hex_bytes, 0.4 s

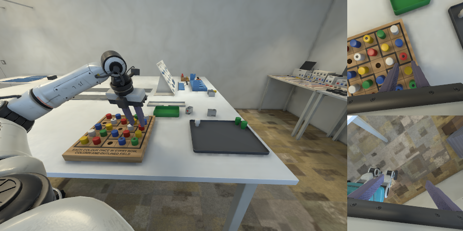R 422 102 -146, 0 100 0, 71 0 -70, 128. L -157 286 479, 7 95 30, 98 0 -22, 38. Base. Head 45 28. Camera 377, 0 46 89, 100 0 0

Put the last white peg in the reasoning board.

800800800800800800000AF8C7B8FE7E17BF862B42800800800800800
